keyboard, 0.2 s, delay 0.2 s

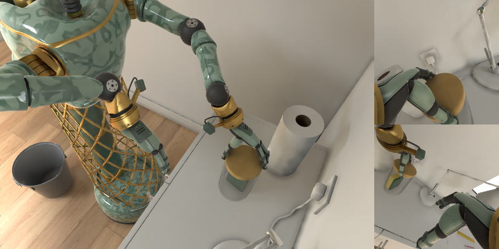R -83 584 331, 0 100 0, 70 0 -71, 80, tips 13 -7 104, 18 86 105, 3 86 105. L 150 671 367, -7 94 -33, -96 2 28, 81, tips 14 12 102, 19 -96 101, 3 -93 104. Camera 848, 0 81 59, 100 0 0

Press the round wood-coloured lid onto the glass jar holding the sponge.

L> a1 f4 x2
